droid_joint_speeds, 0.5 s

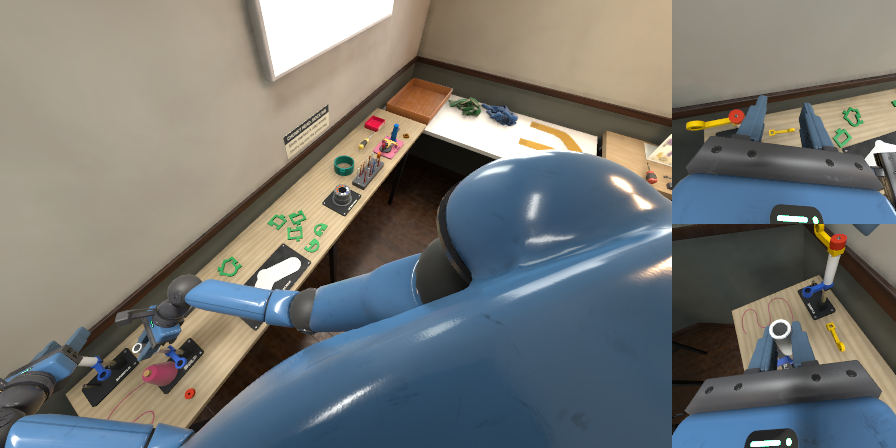R joints -47 30 65 46 -62 120, 421 355 212, -10 81 -57, 99 12 0, 23. L joints 45 3 119 36 -79 142, 505 460 290, 82 0 -57, 0 -100 -1, 47. Torso joints 831. Base. Camera 89 -39 895, 46 -31 -83, -56 -83 0

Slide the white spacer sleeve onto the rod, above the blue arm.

[0.00, 0.05, -0.41, 0.16, 0.24, -0.31, 1.00, 0.00, 0.00, 0.00, 0.00, 0.00, 0.00, 0.50, 0.000, 0.000, 0.000, 0.000]
